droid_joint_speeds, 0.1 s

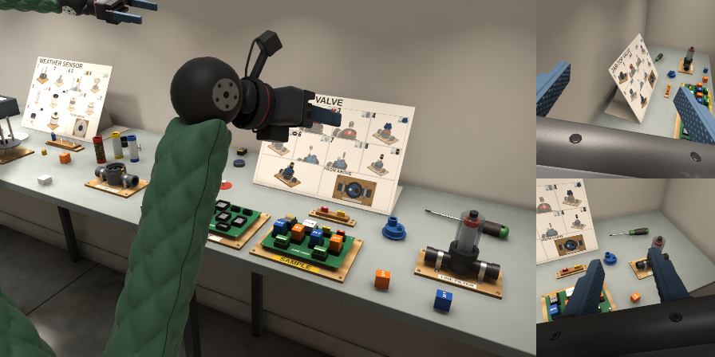R joints 10 40 34 134 -137 84 -7, 621 -591 376, 93 -11 -34, -1 -96 29, 48. L joints 120 64 -111 125 57 -10 -145, 744 155 482, 63 -76 -16, -77 -60 -21, 110. Torso joints 706. Base. Camera 137 -977 577, 62 64 -44, 72 -69 1

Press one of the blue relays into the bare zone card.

[0.08, -0.05, -0.25, -0.23, -0.59, 0.04, 0.34, 0.56, 0.00, 0.00, 0.00, 0.00, 0.00, 0.00, 0.00, 0.00, 0.000, 0.000, 0.000, 0.00]
